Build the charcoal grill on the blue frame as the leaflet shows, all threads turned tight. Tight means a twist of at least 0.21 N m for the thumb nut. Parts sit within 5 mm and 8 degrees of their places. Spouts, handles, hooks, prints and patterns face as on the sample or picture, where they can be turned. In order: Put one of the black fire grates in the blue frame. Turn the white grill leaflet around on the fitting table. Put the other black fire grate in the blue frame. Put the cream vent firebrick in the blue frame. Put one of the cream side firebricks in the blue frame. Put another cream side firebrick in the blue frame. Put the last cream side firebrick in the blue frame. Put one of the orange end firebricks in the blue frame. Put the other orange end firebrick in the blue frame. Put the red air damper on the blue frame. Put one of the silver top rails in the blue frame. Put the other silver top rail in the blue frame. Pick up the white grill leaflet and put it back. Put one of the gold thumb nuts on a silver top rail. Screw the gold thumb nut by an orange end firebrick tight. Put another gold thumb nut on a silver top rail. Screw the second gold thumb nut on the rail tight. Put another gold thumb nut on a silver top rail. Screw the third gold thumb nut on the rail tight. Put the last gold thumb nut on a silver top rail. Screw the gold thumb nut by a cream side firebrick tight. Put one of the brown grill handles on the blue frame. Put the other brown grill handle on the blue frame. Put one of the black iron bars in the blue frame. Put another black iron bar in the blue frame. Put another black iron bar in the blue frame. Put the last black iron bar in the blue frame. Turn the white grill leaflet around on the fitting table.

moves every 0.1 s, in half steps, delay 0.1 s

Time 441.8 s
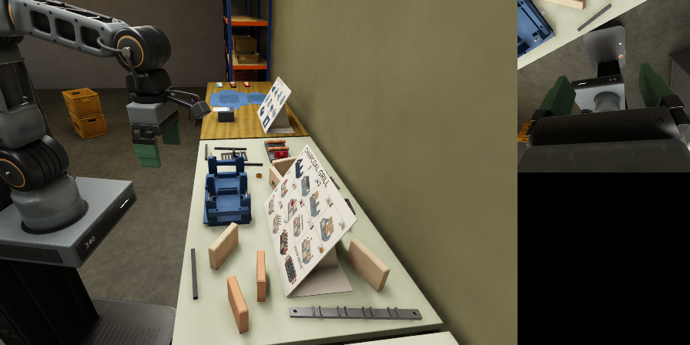C530 R456569375500600499487499401094e374509398

hold
hold
B498500502
B491500511
B479499527
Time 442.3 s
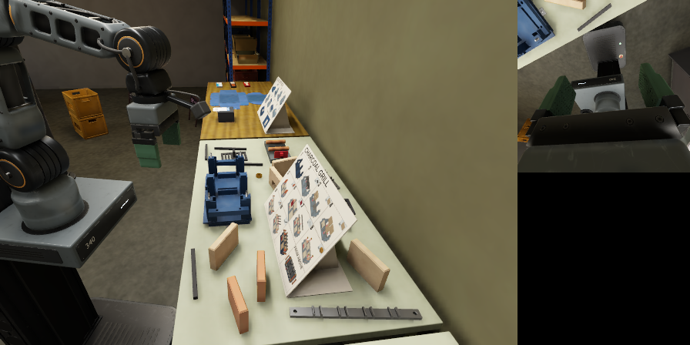C530 R456569376499600499487499401094e374509398

B466499545
R495496503 B455498558
B448497566
B445496571
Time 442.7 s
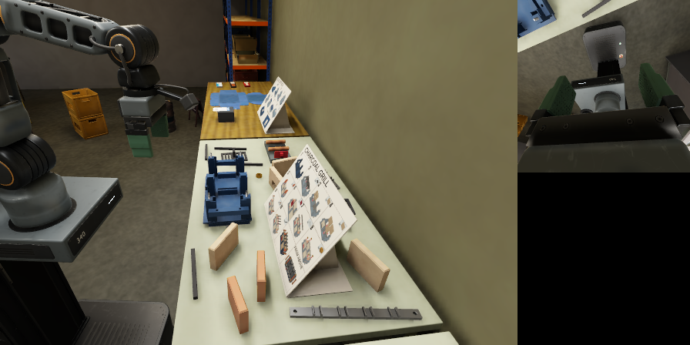C530 R446568389499600499498499400094e361509401

B447497567
R500500500 B451497560
B459498550
B470499537
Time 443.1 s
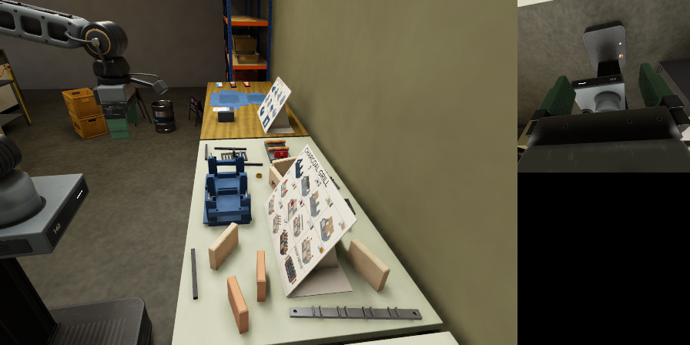C530 R423568409500600499518499402094e339509404

R504502497 B484499519
B498499507
R505502498 B510500505
B522500511
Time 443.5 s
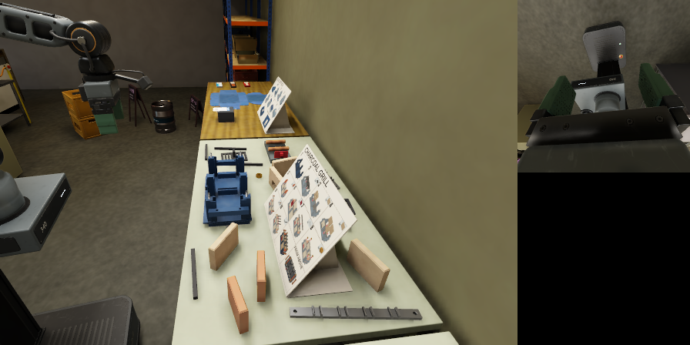C530 R414568415500600499526499403094e330509404

B532500519
B542501525
B550501531
R501500503 B558502534
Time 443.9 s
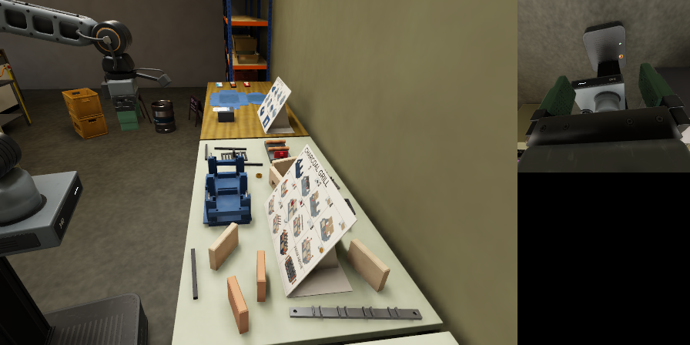C530 R426568423500600499530499405094e342509408

B563502536
B567502537
B568502537
B568502538
